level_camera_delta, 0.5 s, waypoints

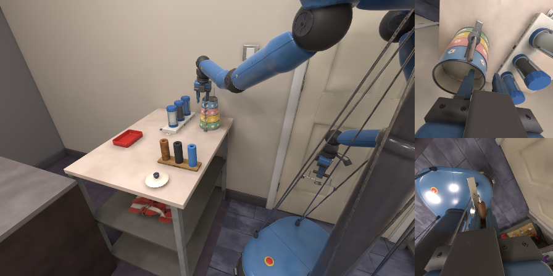R 582 677 766, 0 100 0, 70 0 71, 14. L -32 390 1103, -4 98 18, -99 -7 14, 42. Base. Camera 1333, -1 51 86, 100 1 0

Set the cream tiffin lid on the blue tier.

R500500500500500500486 L491446491499504500500 B500500500
